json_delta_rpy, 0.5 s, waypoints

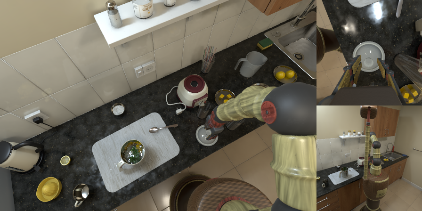R 446 -67 69, 0 0 -100, 100 3 0, 54. Base. Camera 226 237 1062, 42 -5 -90, -23 -97 -5

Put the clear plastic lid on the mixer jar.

{"arm": {"position": {"x": 0.2, "y": 0.2, "z": -0.3}, "rotation": {"roll": 0.0, "pitch": 0.1, "yaw": 0.0}, "grip": 0.00}, "base": {"forward": 0.2, "left": 0.1, "turn_left": 0.0}}
